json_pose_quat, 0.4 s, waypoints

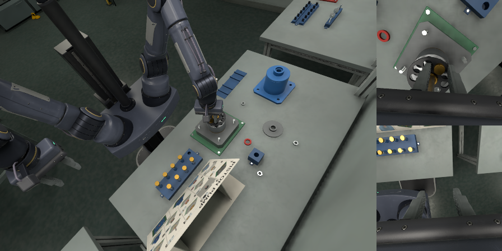R 302 -320 1202, 0 0 -100, 0 -100 0, 50. L 411 169 943, 0 0 -100, -86 -50 0, 30. Base. Camera 733 -143 1649, -46 28 -84, 74 65 -19
{"right": {"position": [0.302, -0.320, 1.202], "rotation": [0.001, -1.000, 0.000, 0.000], "gripper": 0.050}, "left": {"position": [0.411, 0.169, 0.943], "rotation": [0.001, -0.867, 0.498, -0.002], "gripper": 0.030}, "base": [0.000, 0.000, 0.000]}

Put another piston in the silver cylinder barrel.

{"right": {"rotation": [0.000, -1.000, 0.000, 0.000]}, "left": {"position": [0.412, 0.163, 0.964], "rotation": [0.001, -0.868, 0.496, -0.002]}}
